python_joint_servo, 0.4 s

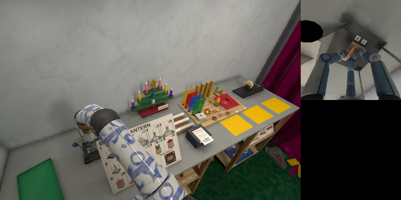R joints -18 66 1 64 0 51 20, 626 190 62, 0 1 -100, 100 -3 0, 18, tips 0 -17 147, 15 9 147, -15 8 147. Torso joints 581. Base. Camera 16 113 858, 68 -34 -65, -45 -89 0
arm.servo_j([-0.316, 1.146, 0.010, 1.109, -0.004, 0.882, 0.357])
arm.gripper.move(0.018)
arm.move_thumb(0.000, -0.017, 0.147)
arm.move_index(0.015, 0.009, 0.147)
arm.move_middle(-0.015, 0.008, 0.147)
torso.move(0.581)
base.move(0.000, 0.000, 0.000)

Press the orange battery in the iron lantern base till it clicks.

arm.servo_j([-0.316, 1.147, 0.010, 1.107, -0.004, 0.885, 0.358])
arm.gripper.move(0.000)
arm.move_thumb(0.000, -0.007, 0.147)
arm.move_index(0.007, 0.004, 0.147)
arm.move_middle(-0.006, 0.003, 0.147)
